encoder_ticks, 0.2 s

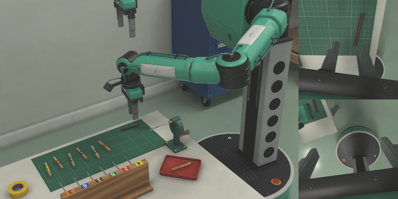R joints 110 12 -90 83 109 -96 72, 578 27 345, 0 0 -100, 0 -100 0, 110. L joints 82 37 -91 91 84 -85 51, 634 192 77, -1 0 -100, -4 -100 0, 32. Torso joints 614. Camera 1091 1457 926, -33 -80 -51, -91 40 -4
3301,2190,1023,2998,3288,952,2868,110,2985,2472,1010,3080,3002,1087,2633,32,614

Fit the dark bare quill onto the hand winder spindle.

3300,2191,1022,3000,3287,954,2869,110,2979,2449,999,3067,2997,1108,2642,32,616
